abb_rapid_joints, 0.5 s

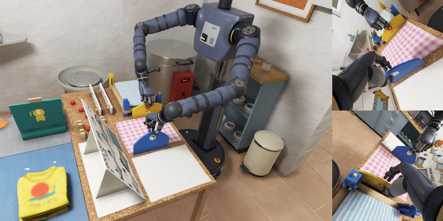R joints 68 29 -99 87 89 -36 -29, 497 -15 92, 0 0 -100, 17 99 0, 20, tips 15 28 124, 24 63 125, 6 63 125, -10 40 66, -21 39 60. L joints 58 34 -60 51 102 -72 -103, 631 238 125, 24 -5 -97, 20 98 0, 21, tips 15 -29 124, 24 -63 125, 6 -65 125, -10 -40 66, -21 -39 60. Torso joints 793. Base. Camera 1133 907 859, -52 -62 -58, -81 58 11
T_ROB_R: MoveAbsJ [67.8,29.2,-98.6,87.0,88.8,-36.1,-28.9], vmax, fine, tool0;
T_ROB_R: g_MoveTo 19.7;
T_ROB_R: Set_thumb [15.4,28.5,124.2];
T_ROB_R: Set_index [23.6,63.4,125.3];
T_ROB_R: Set_middle [6.0,62.9,125.4];
T_ROB_R: Set_ring [-9.8,40.1,66.0];
T_ROB_R: Set_little [-21.5,39.5,59.7];
T_ROB_L: MoveAbsJ [58.2,33.6,-60.0,50.5,102.1,-71.9,-103.3], vmax, fine, tool0;
T_ROB_L: g_MoveTo 20.8;
T_ROB_L: Set_thumb [15.5,-28.5,124.2];
T_ROB_L: Set_index [23.6,-63.4,125.3];
T_ROB_L: Set_middle [5.8,-65.3,125.0];
T_ROB_L: Set_ring [-9.8,-40.2,66.1];
T_ROB_L: Set_little [-21.5,-39.1,59.6];
Set_torso [792.9];
Set_base [0.0,0.0,0.0];

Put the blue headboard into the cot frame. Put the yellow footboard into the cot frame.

T_ROB_R: MoveAbsJ [65.5,28.2,-98.5,84.3,88.8,-34.8,-31.2], vmax, fine, tool0;
T_ROB_R: g_MoveTo 3.7;
T_ROB_R: Set_thumb [15.0,35.7,124.2];
T_ROB_R: Set_index [23.7,53.8,125.5];
T_ROB_R: Set_middle [6.0,53.3,125.5];
T_ROB_R: Set_ring [-9.9,40.2,65.4];
T_ROB_R: Set_little [-21.0,39.5,58.9];
T_ROB_L: MoveAbsJ [56.9,31.8,-59.6,47.1,101.8,-70.9,-106.1], vmax, fine, tool0;
T_ROB_L: g_MoveTo 5.7;
T_ROB_L: Set_thumb [14.9,-35.8,124.2];
T_ROB_L: Set_index [23.7,-53.8,125.4];
T_ROB_L: Set_middle [6.4,-57.5,125.0];
T_ROB_L: Set_ring [-9.8,-40.2,66.4];
T_ROB_L: Set_little [-21.1,-38.9,59.7];
Set_base [-0.2,0.0,0.0];
